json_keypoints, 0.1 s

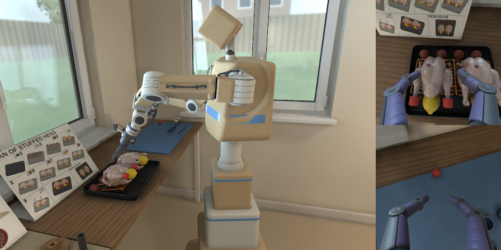R 508 -577 116, 41 -30 -86, -60 -80 0, 38, tips 0 -27 146, 0 27 146. L 542 37 154, 54 -9 -83, -16 -99 0, 76, tips 0 47 146, 0 -46 146. Base. Camera 188 1109 659, 2 -95 -32, -100 -1 -3
{"right": {"points": [459.0, -541.2, 219.5, 525.1, -553.9, 116.0, 490.5, -600.6, 115.9], "thumb": [0.0, -27.5, 145.6], "index": [0.0, 27.2, 146.3]}, "left": {"points": [477.1, 48.1, 254.0, 534.6, -10.2, 153.9, 550.0, 84.9, 153.8], "thumb": [0.0, 47.0, 146.3], "index": [0.0, -45.9, 146.3]}, "base": [0.0, 0.0, 0.000]}

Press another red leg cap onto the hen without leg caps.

{"right": {"points": [458.8, -542.0, 219.3, 524.8, -554.6, 115.7, 490.2, -601.3, 115.7], "index": [0.0, 26.8, 146.3]}, "left": {"points": [476.8, 47.2, 254.1, 534.4, -11.1, 154.0, 549.7, 84.3, 153.9], "thumb": [0.0, 46.9, 146.3], "index": [0.0, -46.3, 146.3]}, "base": [-24.6, -39.2, 0.060]}
